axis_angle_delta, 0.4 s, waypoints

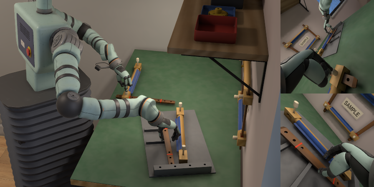R 293 -568 50, 4 8 -100, 90 -44 0, 30, tips 12 18 105, 20 60 105, 6 61 105. L 323 -168 59, 7 -26 -96, -24 93 -27, 0, tips 18 -37 68, 15 -40 105, 5 -37 63. Base. Camera -465 -1657 1084, 43 73 -53, 86 -51 -1

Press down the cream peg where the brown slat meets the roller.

right position: -0.1 0.1 0.0; gripper: 3.0; thumb: 0.0 0.0 0.0; index: 0.0 0.0 0.0; middle: 0.0 0.0 0.0
left position: 0.0 0.0 -1.4; rotation: 0.95 0.29 -0.06 0.3; thumb: 0.0 -0.1 0.0; index: 0.0 0.3 -0.2; middle: 0.0 0.0 0.0
base: 0.0 0.0 0.0
